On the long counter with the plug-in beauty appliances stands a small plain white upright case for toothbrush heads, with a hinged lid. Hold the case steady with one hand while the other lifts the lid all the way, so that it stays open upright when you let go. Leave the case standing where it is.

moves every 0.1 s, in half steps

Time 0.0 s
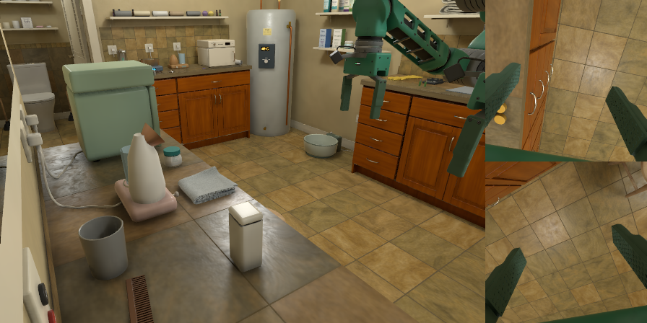C523 R569557452496600491464507593104e654532483 L589556368490599503587508548104e684524379

hold
B502496497
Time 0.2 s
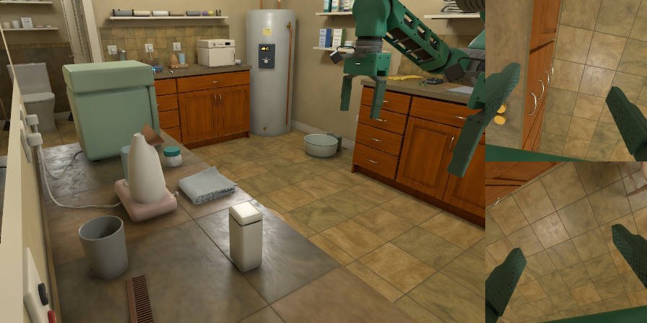C523 R569557452496600491464507593104e654532483 L589556368490599503587508548104e684524379

B506486489
B512472478
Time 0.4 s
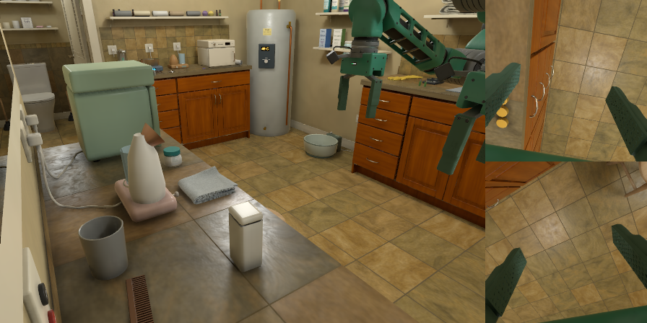C523 R567557456495600491467507594104e653532485 L584557372490599503588508546104e681524380

B517459469
B520451463
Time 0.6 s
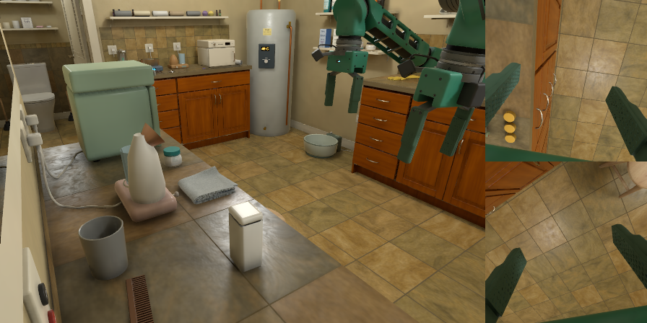C523 R559557469495599491471507596104e648532492 L572556384490599504591508542104e671524386

B521447460
B521447460
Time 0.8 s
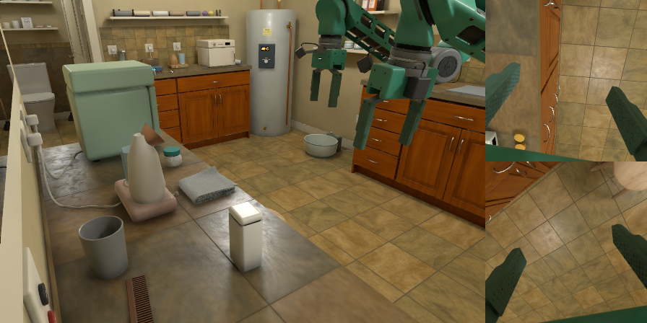C523 R551557485494599492478507597104e641532502 L558556399490599505593508536104e658524394

B520452464
B516461470
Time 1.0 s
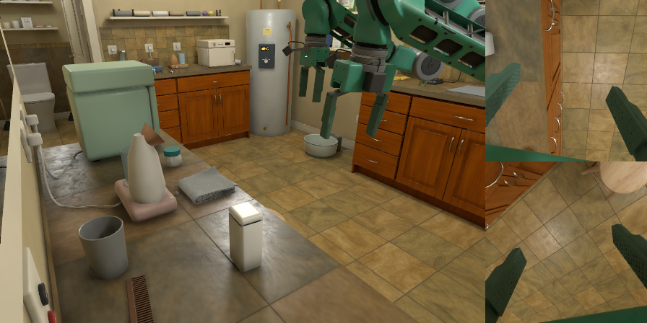C523 R544556499494599492483507598104e635532511 L547556412490599505595508531104e646524403

B511473479
B506486489
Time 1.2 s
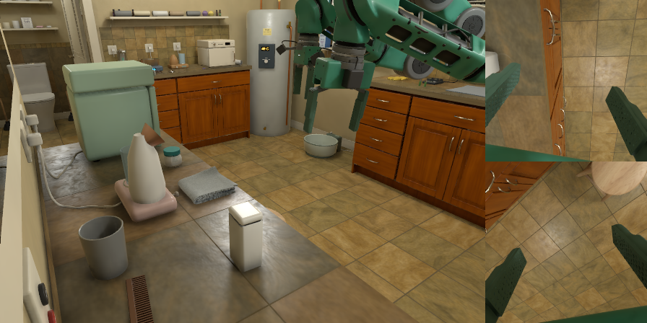C523 R541556506494599492486507599104e632532517 L542556420491599505596508528104e639524409

hold
hold
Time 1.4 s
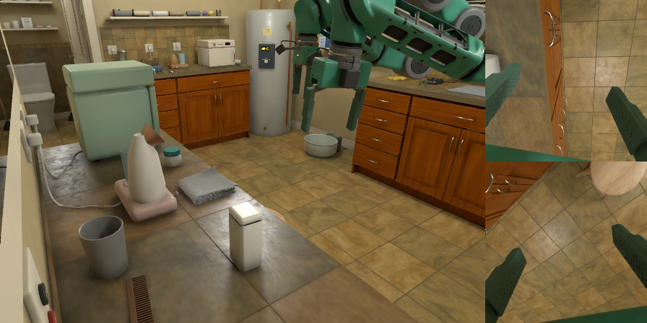C523 R541557506494599492486507599104e631532518 L542556420491599505596508528104e637524410

hold
hold
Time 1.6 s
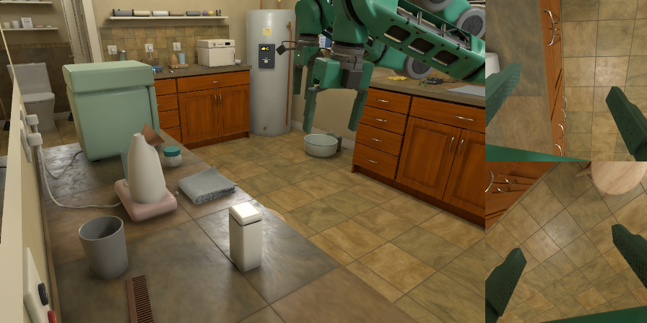C523 R542557506494600492486507599104e632532518 L543556419490599505596508528104e638524409

hold
hold
R500502500 L500502500
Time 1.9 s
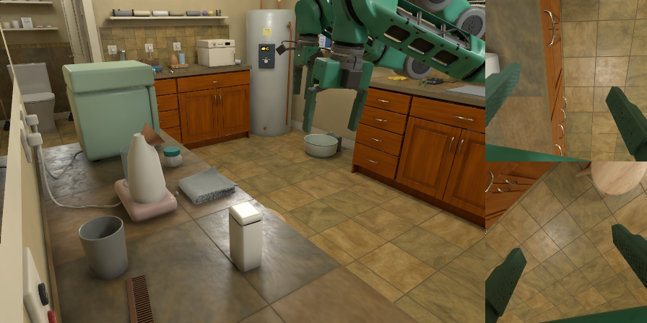C523 R542557506494600492486507599104e632532518 L542556419490599505596508528104e638524409

R500510500e500510500 L500510500e500510500
R500526500e500526500 L500526500e500526500
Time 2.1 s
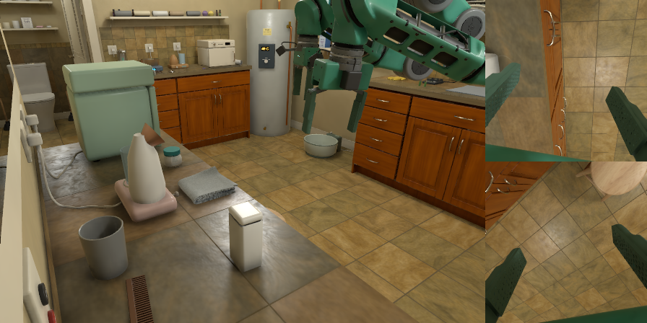C523 R542558506494600492486507599104e632533518 L542558419490599505596508528104e638524409

R500542500e500542500 L500542500e500540500
R500554500e502552499 L500554500e502550499
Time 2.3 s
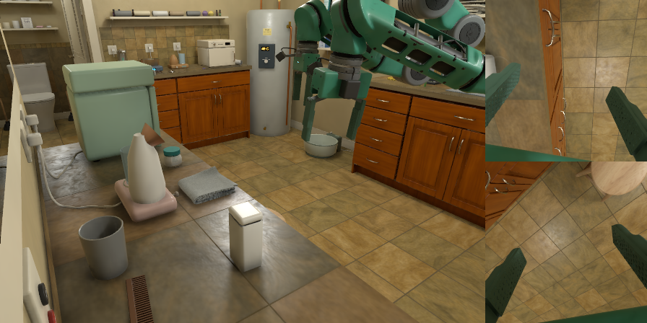C523 R542563506494600492486507599104e632537518 L542563419490599505596508528104e638528409

R500558500e502554499 L500556500e502552499
R500554500e502552499 L500554500e502552499
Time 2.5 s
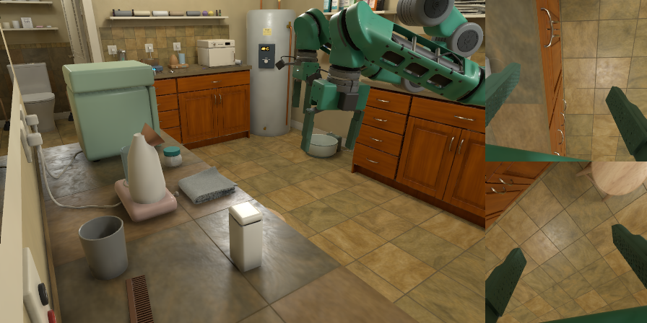C523 R542569506494600492486507599104e632543518 L542569419491599505596508528104e638534409

R500546500e500548500 L500546500e500548500
R500540500e500544500 L500540500e500546500
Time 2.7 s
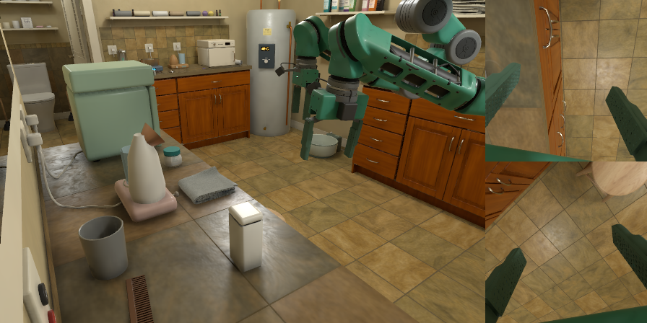C523 R542574506494600492486507599104e632548518 L542574419490599505596508528104e638539409

R500530500e498534501 L500530500e498538501
Re498518501 Le498520501
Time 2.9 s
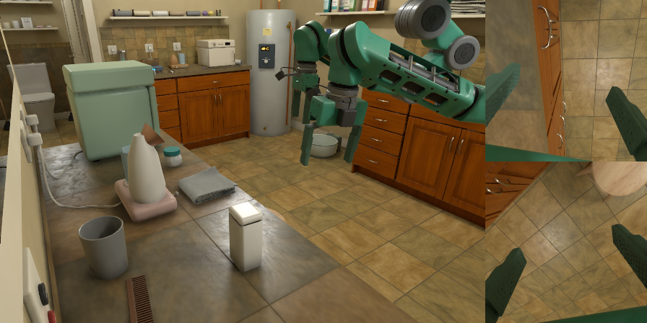C523 R542576506494600492486507599104e632552518 L542576419490599505596508528104e638543409

R500504500
hold
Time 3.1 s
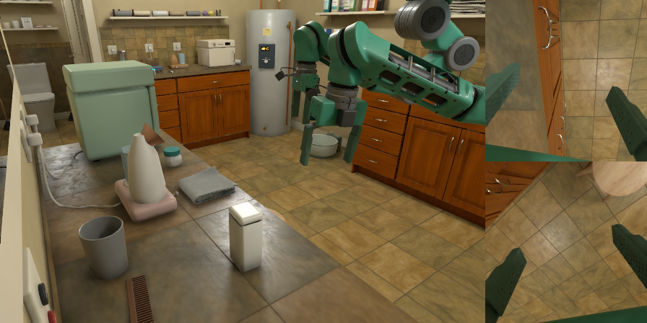C523 R542576506494600492486507599104e632552518 L542576419490599505596508528104e638544409

hold
hold
hold
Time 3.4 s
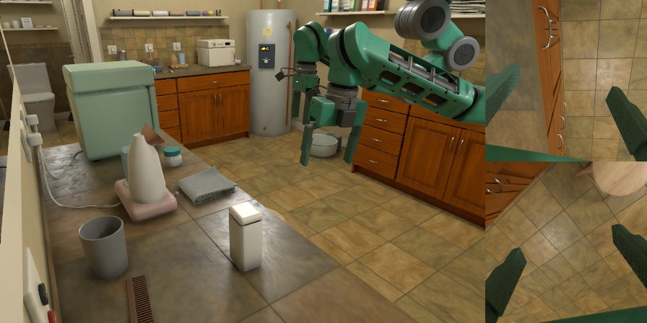C523 R542577506494600492486507599104e632552518 L542576419490599505596508528104e638544409

R498502490499500503500 L496500497500496500500
R496506478498498505500 L493498494501492502500
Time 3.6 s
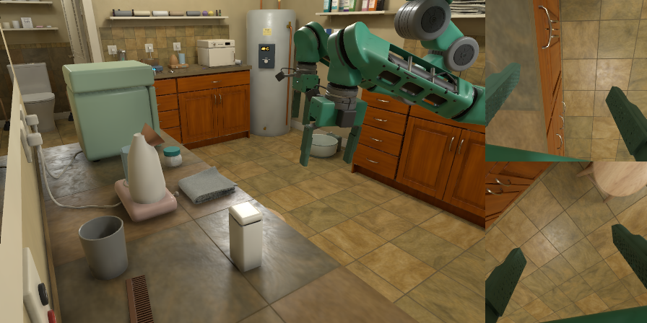C523 R542577505493599492486507599104e632553518 L542576419490599505595508530104e637544409

R493512457496496511500 L485494487502482504500
R489518439496496515500 L477492480504474505500
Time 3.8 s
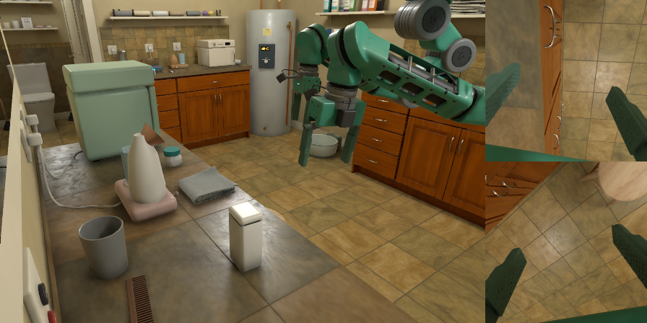C523 R541578500489599490484508598104e632556518 L540576418488599505593509536104e637544409

R487522420494496520500 L470490474505468506500
R484522410493494523497 L467490473505464506497
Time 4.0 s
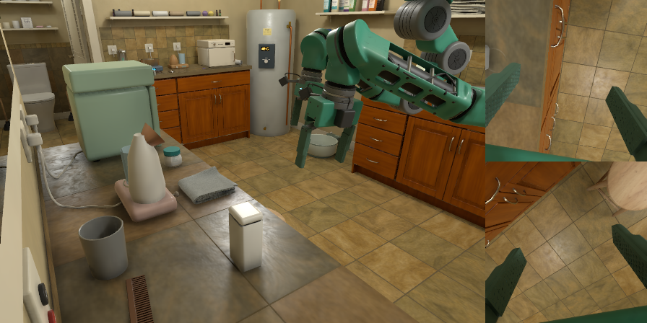C523 R539581491482598488482508598104e633561518 L537575415486599506588510547104e635545408

R484524406494494525500 L467490472503462507500
R483524404492494526495 L466490470504462509495
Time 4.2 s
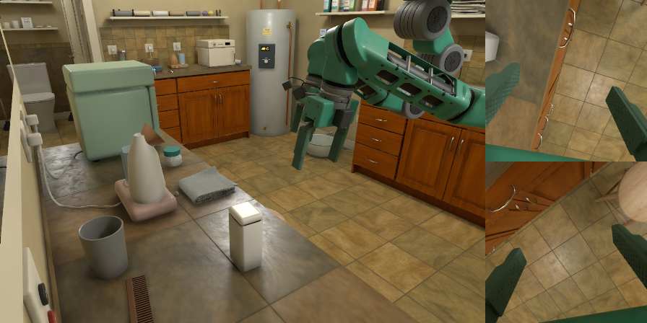C523 R538583481473595486479508597104e633565518 L534574412483598505580511559104e633545408

R481524405492494526500 L466492470506462508500
R481524405492494526500 L466494470506462508500
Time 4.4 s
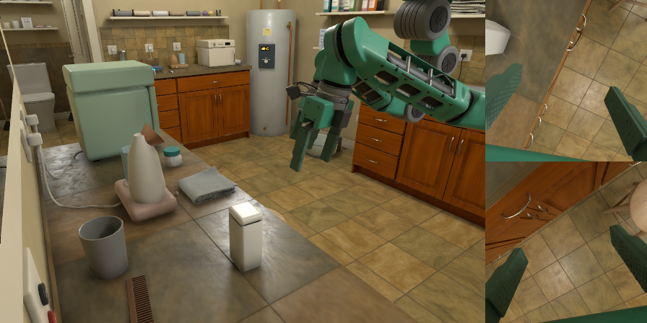C523 R536586472465592483476508597099e634568519 L530573409479598504571512570099e632546407

R481522405492494526497 L464492471504462509497
R482522407491492524496 L464494471503462507496
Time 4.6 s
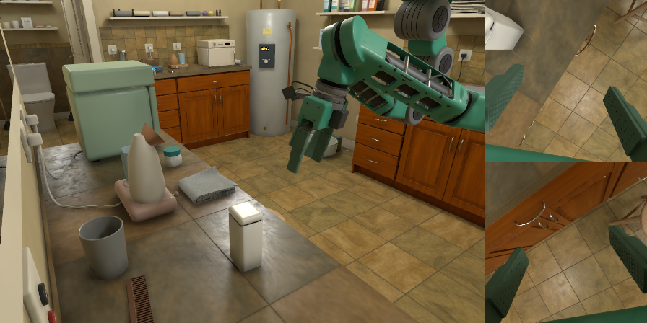C523 R534588462458589480473509596096e634571519 L526572406476597503560513579095e630546406

R482522407491492524500 L466496470505462506500
R480522406492494526500 L463496469506462508500
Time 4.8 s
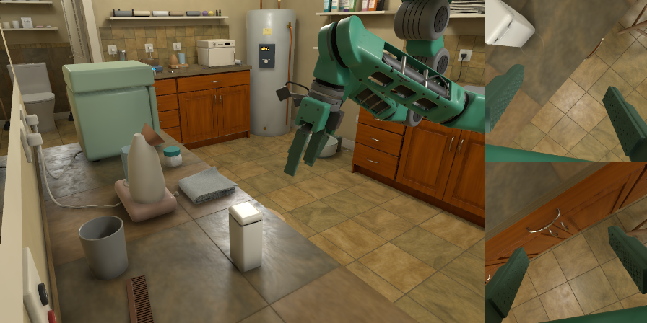C523 R532590452451584477470509595095e634572519 L523572402474596501549512587095e628546405

R480522406492494526500 L464496471504462509500
R478522406492494526496 L464498471503462507496
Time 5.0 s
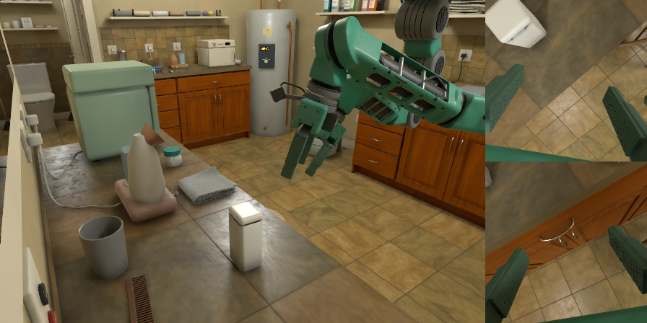C523 R531592442445579474467509594094e633574519 L519571399471596499536512593093e626546405

R476522407492494526500 L464498471505462506500
R473522406492492526500 L463500469506462508500
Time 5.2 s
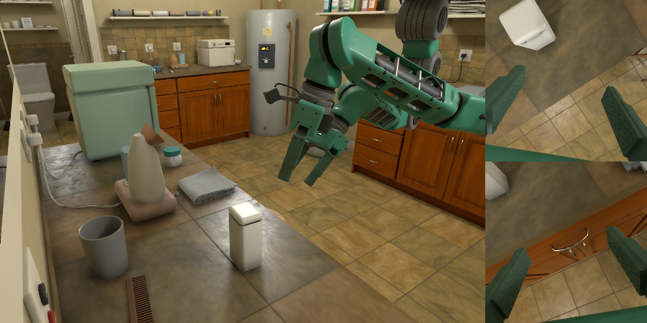C523 R528595433439573470465508593091e631575517 L515571396469595497523510597091e623546404

R473522406494492525500 L464502471504462509500
R472520407494494525500 L463504473503462507500
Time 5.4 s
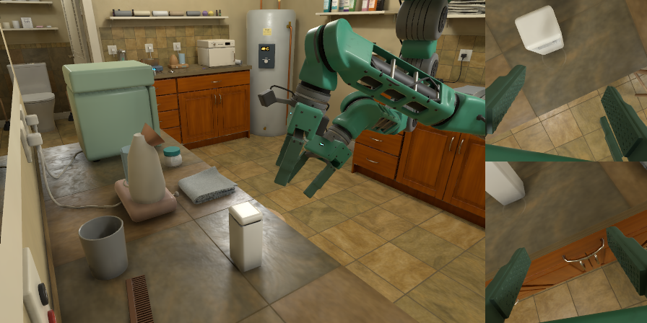C523 R526597423433567467462507592091e629576514 L512572393467594494509510599091e621545403

R468520409492494526500 L463502473503462507500
R466520410493494528500 L462502471506460508500
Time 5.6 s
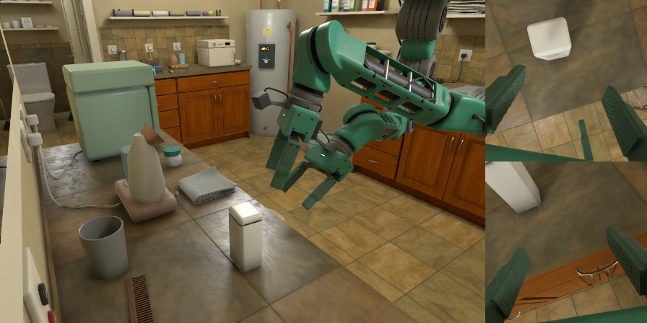C523 R522599413428560464459506591091e626576511 L508572390466594491495508600091e619545403

R463520413493494528500 L463504473506462508500
R459520413494492525500 L464506475504462509500
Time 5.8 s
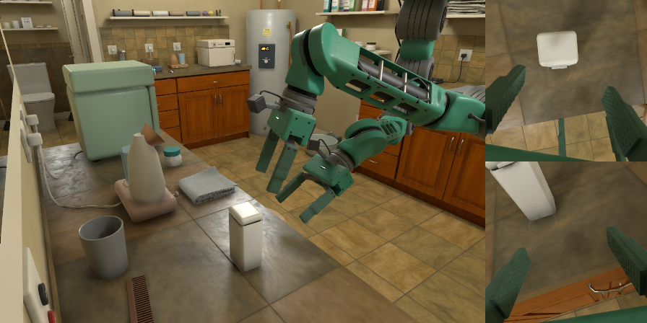C523 R519601404424552461457504590091e623576506 L504572388465593488481505598091e616544402

R453520418494492525500 L464506475503462507500
R450516426493494523500 L465506477503464507500
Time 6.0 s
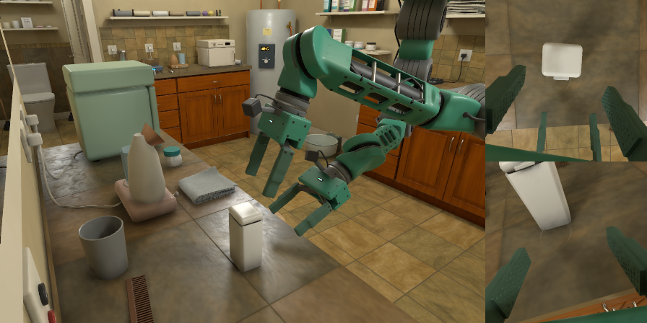C523 R514603396421545458454503589091e620576501 L500573385465592484468504595091e614543402

R450514442494494520500 L468506480505470506500
R453510456497496517500 L475506485503476505500
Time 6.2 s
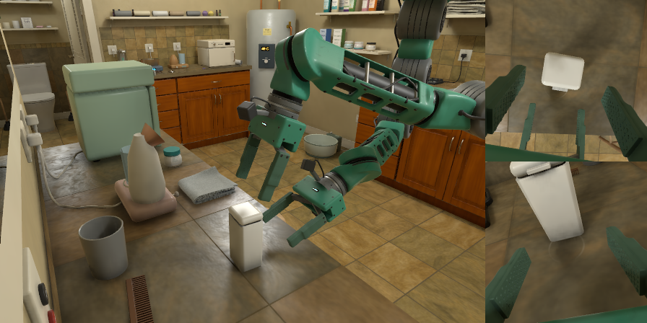C523 R510604390419539456453502588091e616575496 L497574383464592482458501591091e611541402

R464508475499498512500 L484504490502482504500
R476504487499498507500 L490504494501490502500
